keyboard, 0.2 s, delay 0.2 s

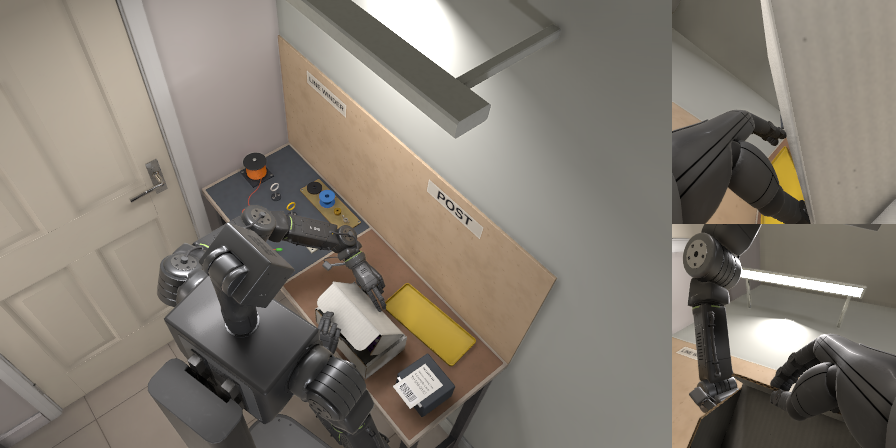R -32 1475 767, 30 0 95, 1 -100 0, 1, tips 12 33 103, 19 45 104, 7 48 104, -9 36 47, -18 35 42. L 96 1547 859, 33 89 -30, -45 43 78, 80, tips 13 6 103, 20 -86 105, 5 -86 106, -8 -33 56, -18 -33 50. Base. Camera 1644, -1 81 59, 100 1 0

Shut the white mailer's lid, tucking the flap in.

R> f4 k1 e1 j1 z11 thumb 1 -7 1 index 0 6 1 middle 0 5 0 ring 0 0 1 little 0 -1 0 L> x1
